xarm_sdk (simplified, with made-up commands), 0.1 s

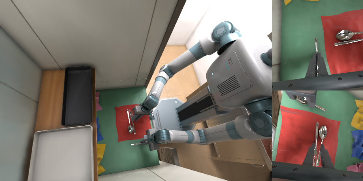R 567 71 852, 35 21 -91, 93 1 36, 20. L 529 241 818, 35 7 -93, 4 -100 -6, 4. Base. Camera 696 257 1850, -16 -38 -91, -98 13 12
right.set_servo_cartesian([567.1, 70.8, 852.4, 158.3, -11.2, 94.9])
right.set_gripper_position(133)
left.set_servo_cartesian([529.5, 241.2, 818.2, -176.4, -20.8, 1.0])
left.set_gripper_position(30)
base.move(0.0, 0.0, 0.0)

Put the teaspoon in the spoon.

right.set_servo_cartesian([566.3, 71.0, 855.5, 158.3, -11.1, 94.6])
left.set_servo_cartesian([529.7, 241.4, 818.1, -176.4, -20.8, 1.0])
left.set_gripper_position(3)
